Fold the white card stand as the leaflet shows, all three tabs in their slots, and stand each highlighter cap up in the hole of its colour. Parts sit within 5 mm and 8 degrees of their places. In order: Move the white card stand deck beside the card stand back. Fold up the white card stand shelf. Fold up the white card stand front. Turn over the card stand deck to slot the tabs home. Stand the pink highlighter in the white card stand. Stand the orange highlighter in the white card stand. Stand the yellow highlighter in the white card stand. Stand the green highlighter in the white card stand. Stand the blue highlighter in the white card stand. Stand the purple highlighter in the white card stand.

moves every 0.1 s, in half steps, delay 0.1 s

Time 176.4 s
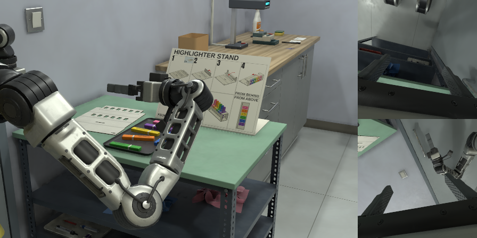C520 R466578521418507557443478421110e480618441 L379605549500600500410500544110e322506545

hold
B502500497
B506500488
B513500475
B520499462
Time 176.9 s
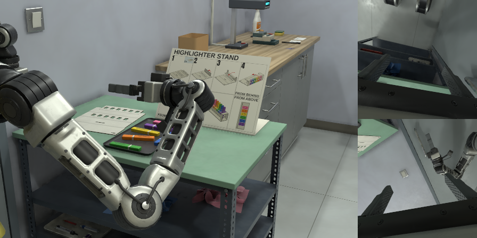C520 R470578519421507561439478424110e480618440 L385605552500600500413500549110e326506549

B525499452
R503502499 L504500502 B529499443
L503500499 B533498435
B537497429
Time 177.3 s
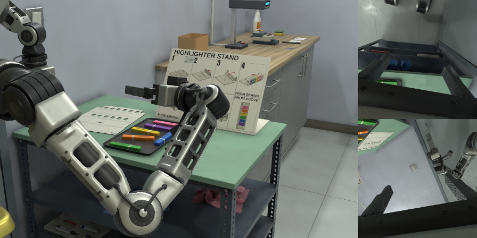C520 R483578513432507573428478434110e481618432 L404605559500600500421500562110e348506566

R503500499 B539497426
B539497425
B538498425
B536498428
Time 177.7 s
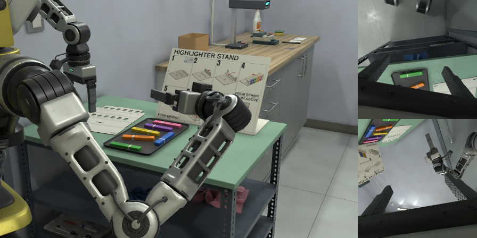C520 R503578499453507588413478455110e480618423 L438605564500600500440500580110e381506584

B534498433
B531498440
B527498449
R499500502 B521499459
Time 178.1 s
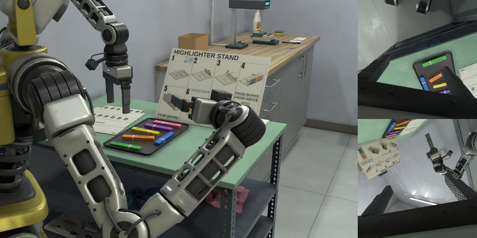C520 R513578488467507594407478469110e478618415 L460605562500600500453500588110e411506592

B515500470
L497500501 B509500482
hold
R499500502 L497500501
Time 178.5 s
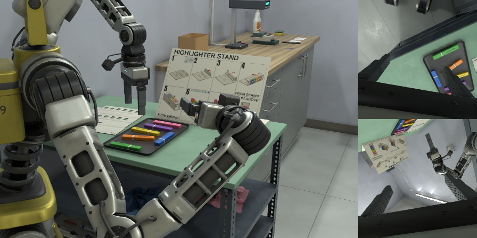C520 R517578484473507596406478475110e477618413 L468605561500600500459500591110e421506593

hold
hold
hold
R487514503501506521460 L539512516499516484470e506526532
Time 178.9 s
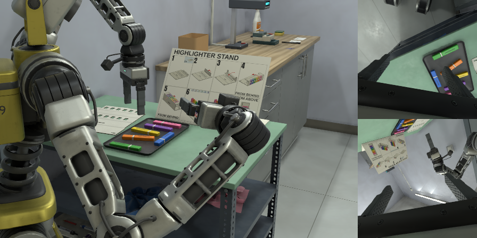C520 R516578484473507596406477475110e477618413 L468605561502600500460500592110e420506593

R476526503502510544460 L580524532498532468500e514556565
R473532504503512560460 L604534538498540456500e514582583
R477532502502512566460 L615538534496544446500e508604590
R485536499502510571464 L611540521491538444500e502616584
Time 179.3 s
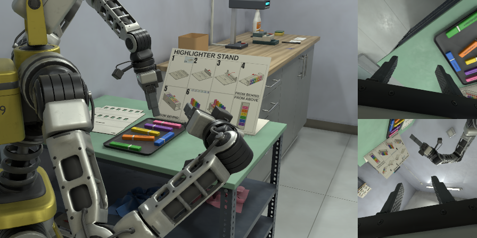C520 R511585484482494598424437483023e462623411 L491613569534594492491512599080e423523610

R496540498502508571500 L598538510483530446500e494622573
R507542499502506571500 L577534503475520451500e480622562
R512544499502506571500 L557530502469508455500e468616549
R515542501505504570500 L540524509461498458500e456608538
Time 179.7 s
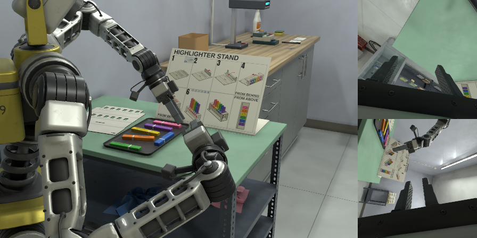C520 R512594484491486599461409484023e451624409 L505619569559576472509528596080e420548623

R517540502505502570500 L528516521457492460500
R516540504504502567500 L517510538460486464500
R517538502504500563500 L504506549464482468500
R517534502506500559500 L495502558471480474500
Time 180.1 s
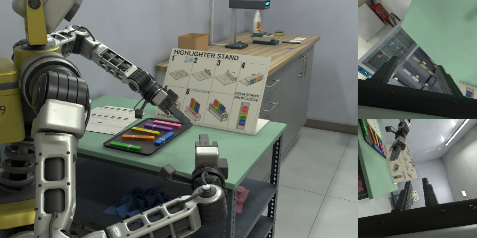C520 R516602485501481598511402481023e447623407 L509622576579547461511552585080e406569628

R516532504506500555500 L490500564477480479500
R515532505506500555500 L485498569482482482500
R516534504507498557500 L476496578489482481500
R516538504508498563500 L469494587495482479500
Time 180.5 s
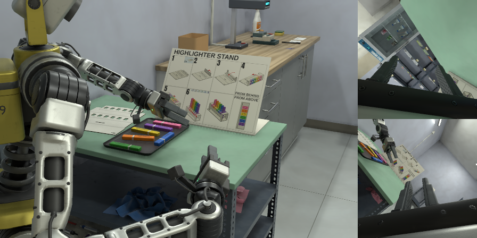C520 R519609486510478597551417476023e447622406 L506622591590530468508561579080e391581627

R513540505509498565500 L454488598505484478500
R512542506510498568500 L444482606514488478500
R513544509511498571500 L433478601529498479500
R513544509512496569500 L428476589543510482500
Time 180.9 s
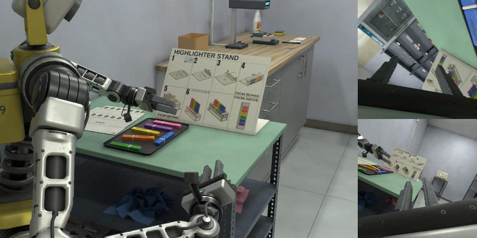C520 R522619487520478596585456472023e447621404 L493618613596517477511551586080e376576625

R512544508512496569500 L431484561554520492500
R512544508514498570500e503500499 L439494536559528499500
R511544510515498568500e503502504 L445510519560536506500
R509542513516498569500 L447524511558538514500
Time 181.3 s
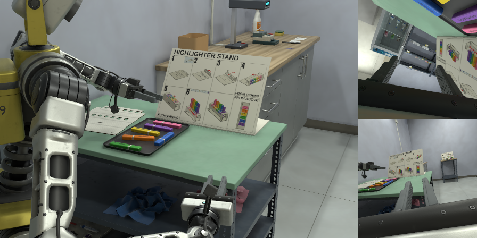C520 R525628489529481594596508472023e448620404 L479617623590527466532510594080e369566624

R509542513516498569500 L450532510558538518500
R509540513516498569500 L449540512556540522500
R508540515516498569500 L445546519557540525500
R506540519517500567500 L443546529556538526500
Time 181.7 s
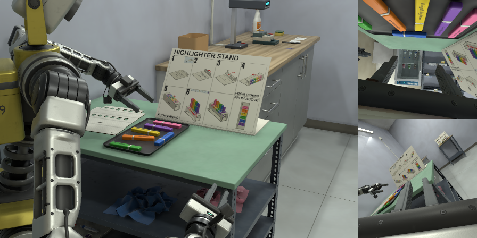C520 R527639493537487592574564479023e451620404 L466626627569560461563477574080e368563623

R503538520519500568500 L440544539558536527500
R503536520519500568500 L437542549557536529500
R501534521519502568500 L437536558557534529500
R499530524520504566500 L437530567559534530500
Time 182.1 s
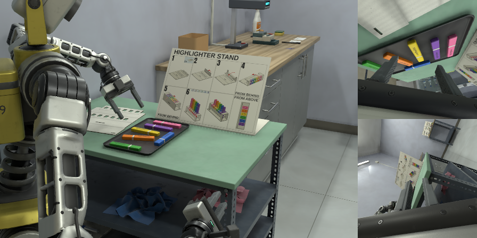C520 R527646497543493590537592489023e454620404 L454634636548584474582467546080e367561622

R497526523518504561500 L436522573559534530500
R496522521516502553500 L436512577558534527500
R496514512509500531500 L437504580558534527500
L441494580558534527500
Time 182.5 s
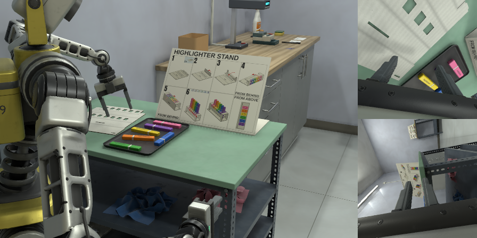C520 R526650501546500589500600500023e456620405 L439637655523597510597476504080e365557621

L448486572560536524500
R500500500500500500500 L450478562557540520500
L457476545549540518500
L468480528540536514500
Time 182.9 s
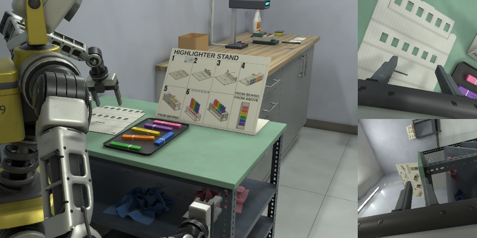C520 R526650501546500589500600500023e456620405 L428632667517589542595496470080e362549618

L483490511523524507500
L494496504
hold
hold
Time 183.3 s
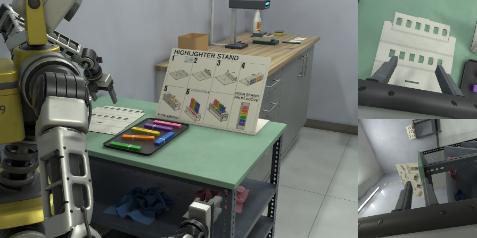C520 R526650501546500589500600500023e456620405 L427631668519587546593500463080e361546617

L504518505
L510538512
L511552519500498500500
L510556521
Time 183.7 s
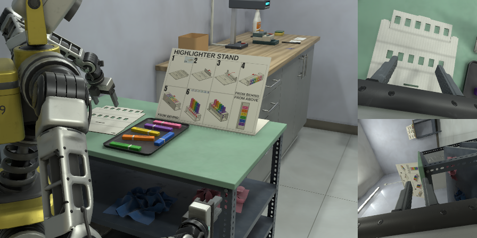C520 R526650501546500589500600500023e456620405 L429640671518587547593500464080e363551620

L509552518
L507542513
L504528506
L501518503
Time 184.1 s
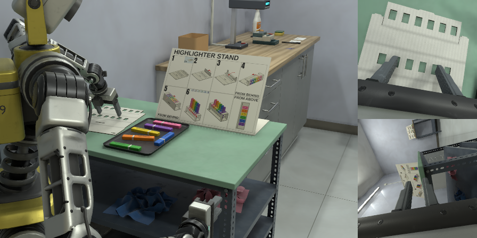C520 R526650501546500589500600500023e456620405 L430648673518587547593500464080e366559622

L500512500
L500508500
hold
hold
L500502500500500500460
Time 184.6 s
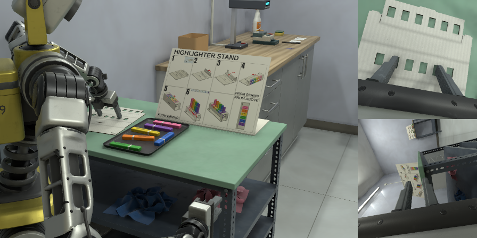C520 R526650501546500589500600500023e456620405 L430649673518586547593500464080e367560622

L500502500500500500460
L500502500500500500460
L500502500500500500490
L500502500500500500490
L500502500500500500490
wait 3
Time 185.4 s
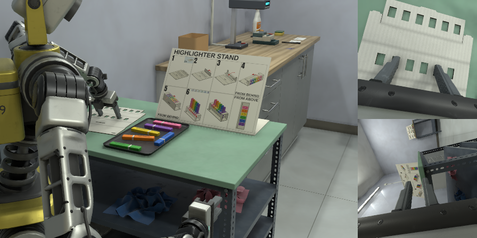C520 R526650501546500589500600500023e456620405 L430649673518586547593500464073e367560622

hold
L497482496
L496462495
L497450496
L498454495
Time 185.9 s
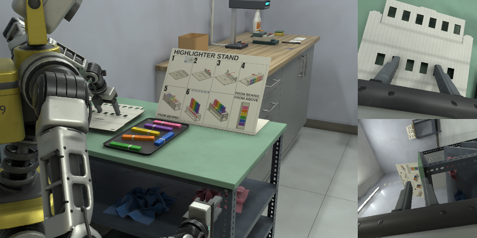C520 R526650501546500589500600500023e456620405 L429643673518586547593500464073e365555621

L500472496
hold
hold
hold
L509500464500516500500
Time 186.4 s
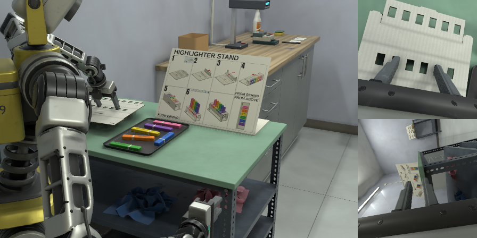C520 R526650501546500589500600500023e456620405 L429639672518586547593500464073e364553620

L520498425499532502500
L530498397499542502500
L539500383498548499500
L545502377498552499500
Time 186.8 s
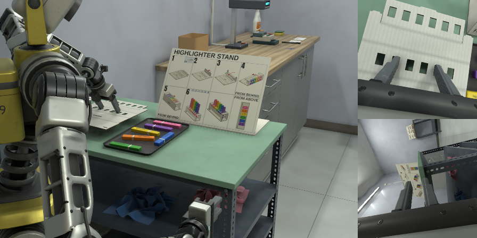C520 R526650501546500589500600500023e456620405 L435639655529587541581501442073e362548618

L549500377500552500500
L555500380500550500500
L560500382498548499500
L564502387498546499500
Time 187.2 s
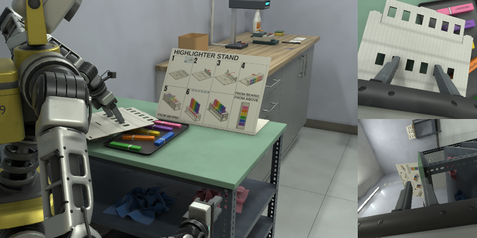C520 R526650501546500589500600500023e456620405 L446639628542587527553501415073e364552620

L570500390500546500500
L575500392500544500500
L580500397498542499500
L586500402498540499500
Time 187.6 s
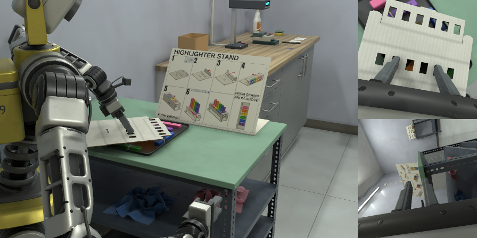C520 R526650501546500589500600500023e456620405 L464639601549587509518500402073e373573625

L589502409500538500500
L596502414500534500500
L600502419500532500500
L603500422500530500500
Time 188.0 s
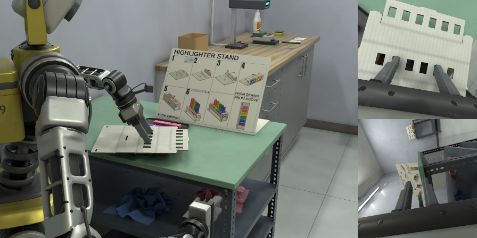C520 R526650501546500589500600500023e456620405 L482639584550587497494500400073e396597622

L604500425498530499500
L603500427499530497500
L603502427501530498500
L602502428500528500500
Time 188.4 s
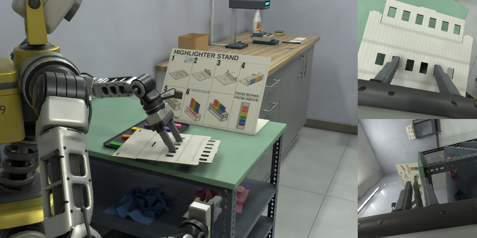C520 R526650501546500589500600500023e456620405 L504639568548587485471500404073e421605612

L594504434498526499500
L567518453499518497500
L536534473499510497500
L513542491
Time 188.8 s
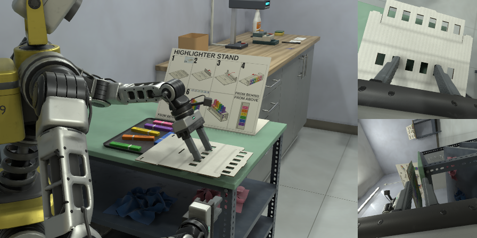C520 R526650501546500589500600500023e456620405 L522643555545587477454500411073e436606603

L503542499500500500510
L499526502500500500507
L499508502500500500500
L499492502
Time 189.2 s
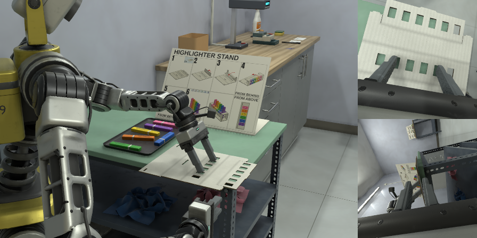C520 R526650501546500589500600500023e456620405 L523649555545586477454500411083e435608601

L498480504
L482454518
L464430535
L450410549
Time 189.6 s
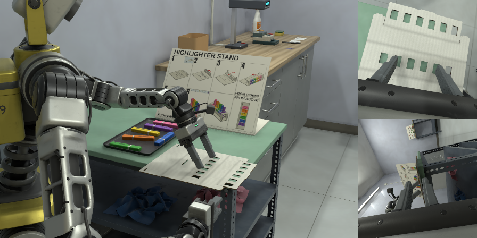C520 R526651501546500589500600500023e456620405 L520642557545586477454500411080e432605606

L444400552
L448406550
L457422541
L475454523
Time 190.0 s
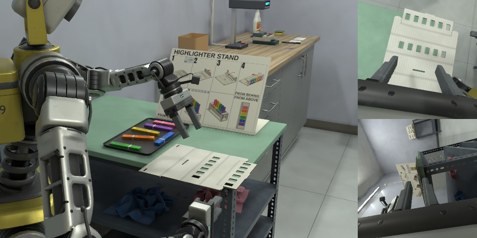C520 R526650501546500589500600500023e456620405 L509622568545586477454500411080e424596616

L492484507
hold
hold
R511500519
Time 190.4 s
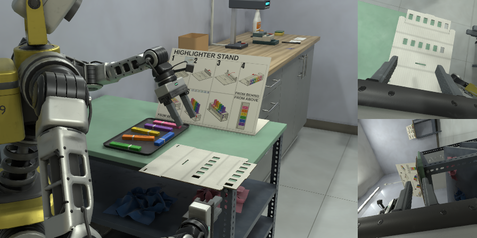C520 R526650501546500589500600500023e456620405 L507618570545586477454500411080e424595617

R520498540
R526496547
R525498544
R526498547
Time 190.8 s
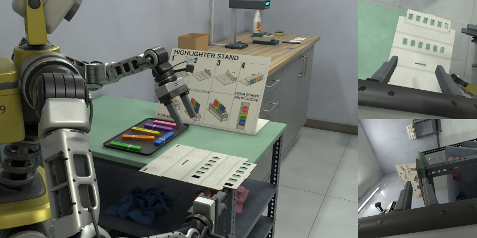C520 R531650509546500589500600500023e462623411 L507618570545587477454500411080e424595617

R526500549
R524500546
R520500540
R518500536
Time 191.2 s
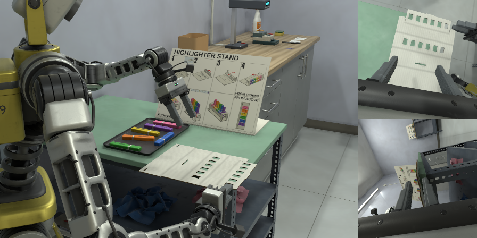C520 R537650520546500589500600500023e468626419 L507618570545587477454500411080e424595617

R517500533
R513500527
R511500519
R504500509
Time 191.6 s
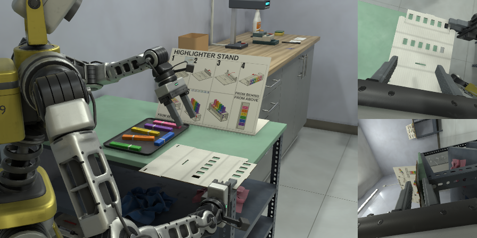C520 R539650526546500589500600500023e471627424 L507618570545587477454500411080e424595617

hold
hold
R500500500500500500478
hold
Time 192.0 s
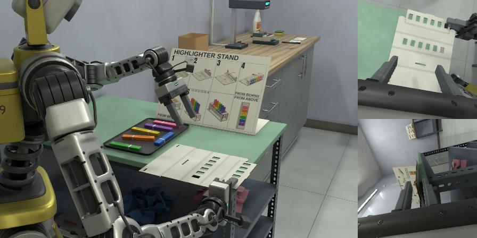C520 R540650527546500589500600500018e471627425 L507618570545587477454500411080e424595617

hold
hold
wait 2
R500494500491500482500
R498488499481500463500
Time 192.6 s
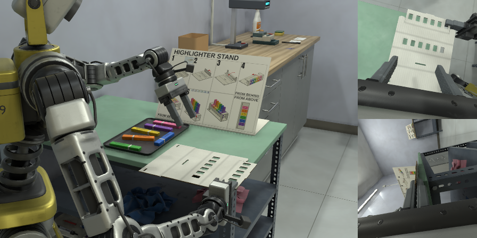C520 R540649527546500589509599495002e471627425 L507618570545587477454500411080e424595617

R495482502472500445500
R491476504465500433500
R486476506459500425500
R482480509459502423500
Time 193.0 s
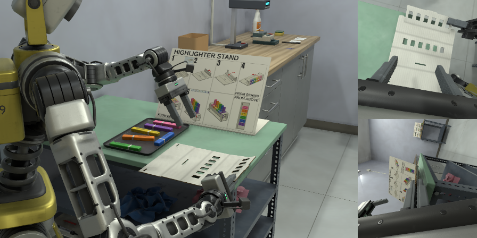C520 R538644527546500589549584475002e469628424 L507618570545587477454500411080e424595617

R478484511459500423500
R477488511458500425500
R476494512458500425500
R473498513459500423500e472514510
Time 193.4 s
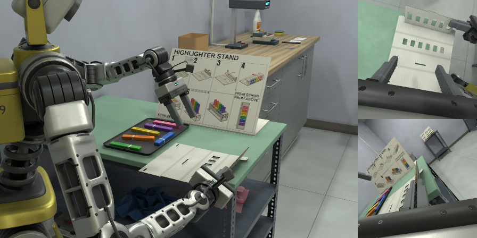C520 R533640530546500589583534457003e465630424 L507618570545587477454500411080e424595617

R473502513459500423500e469516513
R473506513459500425500
R473512513459500425500
R476516512460500428500 L500500500
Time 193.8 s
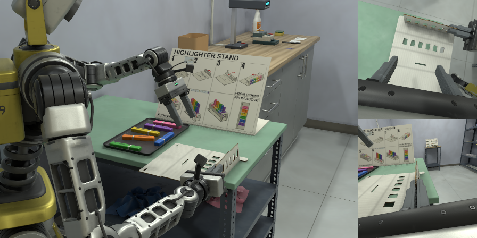C520 R527639533546499589585471456002e458633428 L507618570545587477454500411080e424595617

R481516511466502440500
R487516507476502459500
R502506505496500495500
R516496504517500533500
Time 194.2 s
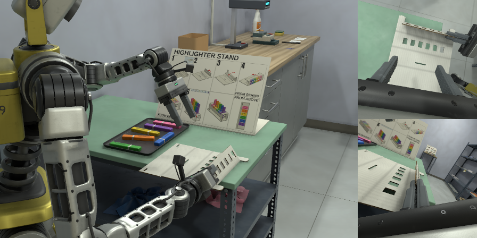C520 R525641535547500589574446461002e454635430 L507618570545586477454500411080e424595617

R529492501531500563500
R536492500539498578500
R540498500543500583500
R538502501543500583500
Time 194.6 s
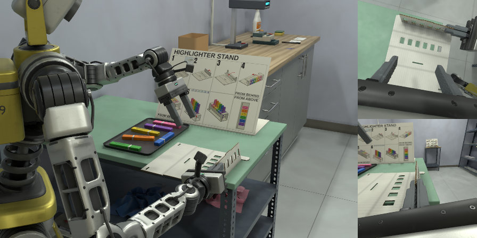C520 R533639535546500589588508454002e465632428 L507618570545587477454500411080e424595617

R531506500536500570500
R527508500526500554520
R515506501516500531500
hold
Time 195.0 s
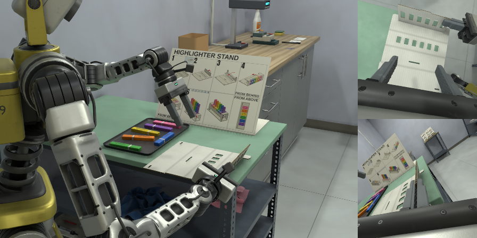C520 R538640535546500589579545459002e470630429 L507618570545587477454500411080e424595617

hold
hold
hold
R499498497
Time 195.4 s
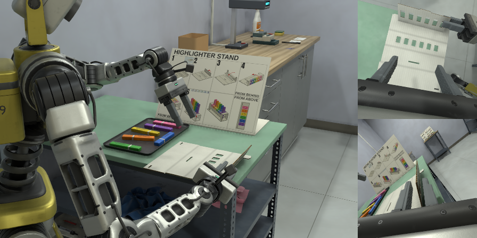C520 R537640535546500589580544459022e469630429 L507618570545587477454500411080e424595617

R489498481
R481500463
R474500449
R471500443
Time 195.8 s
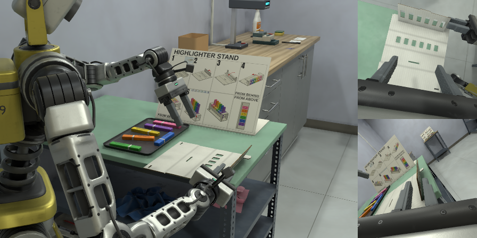C520 R534640528546500589580544458022e465629423 L507618570545586477454500411080e424595617

R473500448
R478500460503500504500
R481508477512500524500
R478516491526500547500
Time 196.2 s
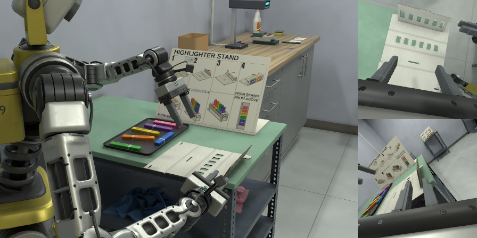C520 R528641519546500589576552460022e458627415 L507618570545586477454500411080e424595617

R476524503535500567500e479508505
R478528511542500580500
R479528514543500583500
R479526514541500577500
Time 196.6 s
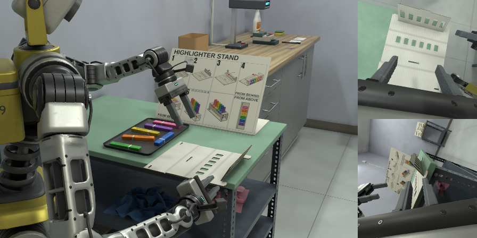C520 R523647521546500589527595486022e455629417 L507618570544587477454500411080e424595617

R486522515532500561500
R494514520521500542500
R507506526511500522500
R514502534
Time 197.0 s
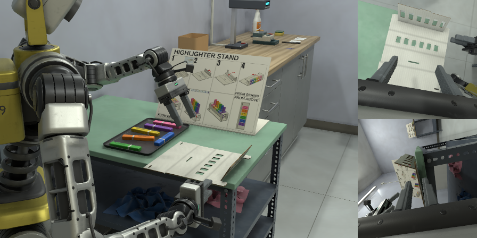C520 R522650525546500589500600500022e456630420 L507618570545587477454500411080e424595617

R519500537
R518500534
R513500527
R509500518500500500478
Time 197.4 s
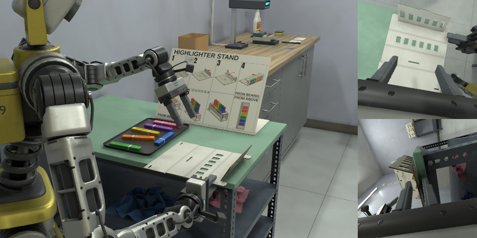C520 R526650532546500589500600500022e460632426 L507618570545587477454500411080e424595617

R504500509
hold
R500500500
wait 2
R500498500489500481500
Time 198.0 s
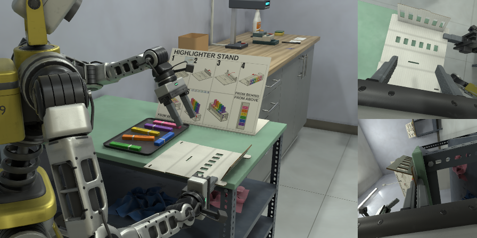C520 R526650533546500589500600500002e461632427 L507618570545587477454500411080e424595617

R500494500479500458500
R497488501468500439500
R495486502460500428500
R491488504457502422500
